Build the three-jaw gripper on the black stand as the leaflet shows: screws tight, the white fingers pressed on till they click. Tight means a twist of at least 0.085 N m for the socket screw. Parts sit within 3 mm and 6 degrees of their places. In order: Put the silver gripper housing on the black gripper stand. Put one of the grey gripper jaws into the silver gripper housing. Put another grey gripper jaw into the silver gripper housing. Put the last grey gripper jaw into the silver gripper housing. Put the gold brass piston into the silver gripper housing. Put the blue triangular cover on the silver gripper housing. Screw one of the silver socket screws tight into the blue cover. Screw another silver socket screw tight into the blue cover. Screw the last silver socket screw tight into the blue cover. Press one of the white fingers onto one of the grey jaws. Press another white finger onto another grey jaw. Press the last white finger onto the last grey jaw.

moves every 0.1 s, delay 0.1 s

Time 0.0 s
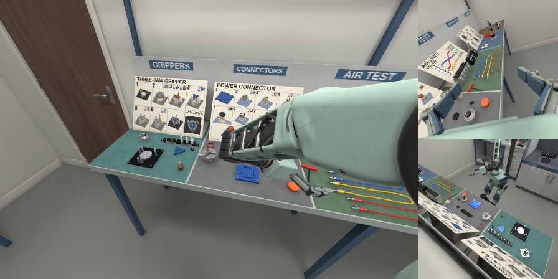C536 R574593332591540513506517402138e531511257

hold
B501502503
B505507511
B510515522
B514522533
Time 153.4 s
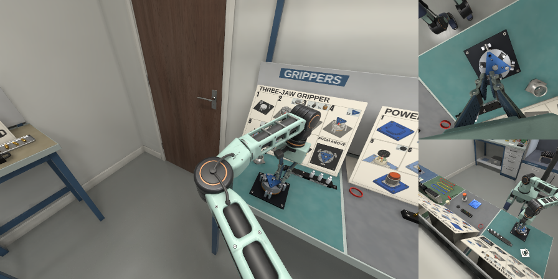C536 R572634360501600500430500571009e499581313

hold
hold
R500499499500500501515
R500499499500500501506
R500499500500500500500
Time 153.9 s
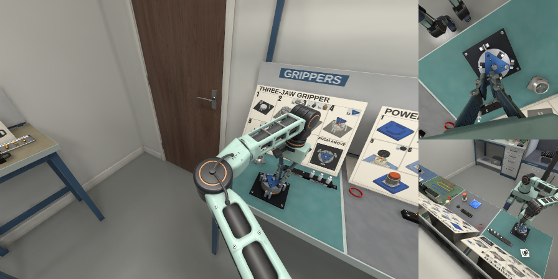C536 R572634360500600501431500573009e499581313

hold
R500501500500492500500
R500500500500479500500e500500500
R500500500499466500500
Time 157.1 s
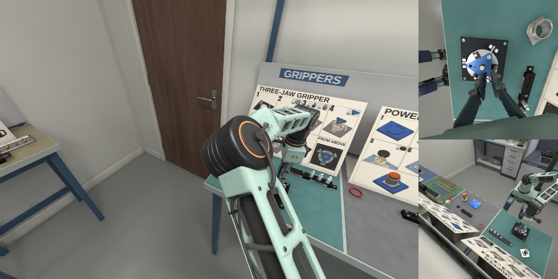C536 R571634360501600501514499599015e508547301

R501499500500459499500
R499500500500472499500
R500500500500487500500
hold
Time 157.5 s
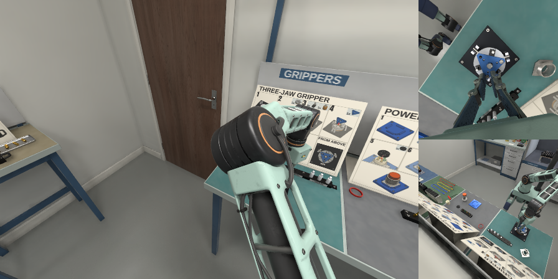C536 R571634360501600501455500589015e511542299

hold
R499500500500500500485
hold
hold
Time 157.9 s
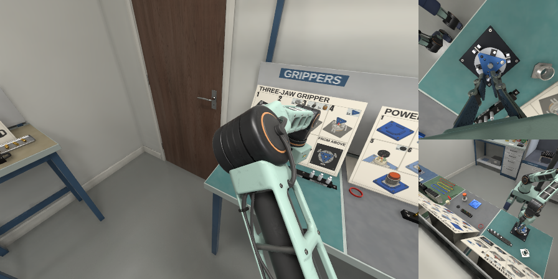C536 R571634360500600501452500588014e512542299

hold
hold
hold
R499500502500508500500
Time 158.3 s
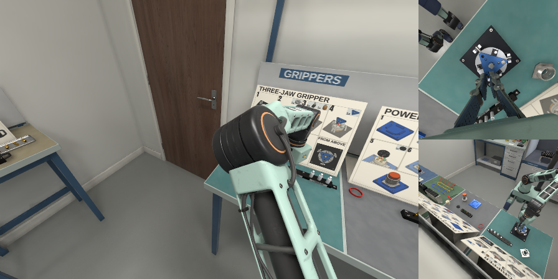C536 R571634360500600500452500588009e512542299

R499500502500522500500
R499500502501535501500e491511505
R499500502501545501500
R499499502501551500500
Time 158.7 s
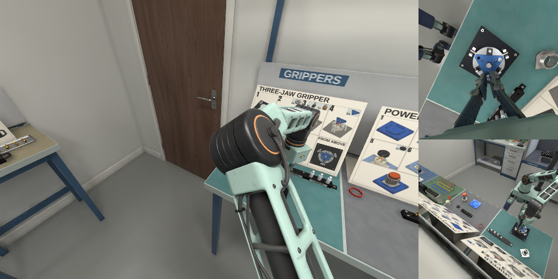C536 R571634360500600500479500598009e510544300

R498499502501553500500e488516506
R498499502502553500500
R499499502502553500500
R499499502502552500500e491516506
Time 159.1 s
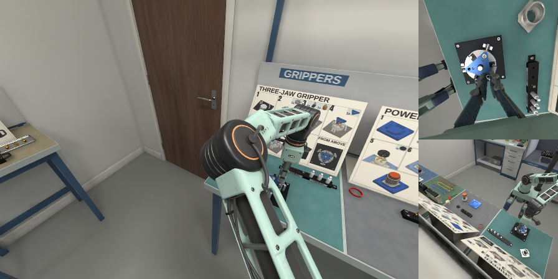C536 R571634360500600499554500584009e505551303

R499499503502553501500
R499499503502553500500
R499499503502552500500e493515505
R499499503502553500500
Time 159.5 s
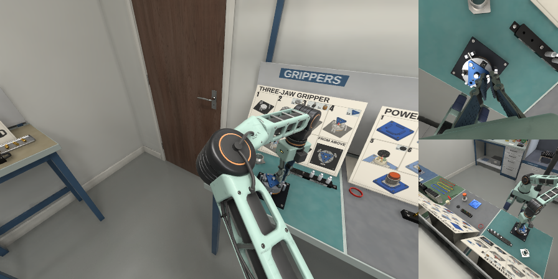C536 R571634360500600500598500521009e503557306

R500499503502552500500
R500499502502553500500e495515505
R500499502501553500500
R500499502501552500500
